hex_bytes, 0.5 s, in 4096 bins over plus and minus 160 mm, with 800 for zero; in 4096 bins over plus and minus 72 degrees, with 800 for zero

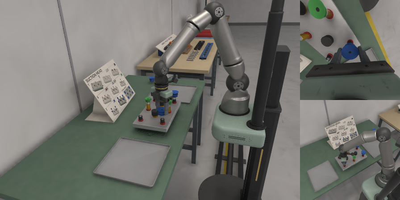R 34 562 1029, 0 100 0, 65 0 -76, 50. Base. Camera 700, -2 44 90, 100 5 0

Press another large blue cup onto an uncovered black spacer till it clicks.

8038068B0800800800A1F800800800
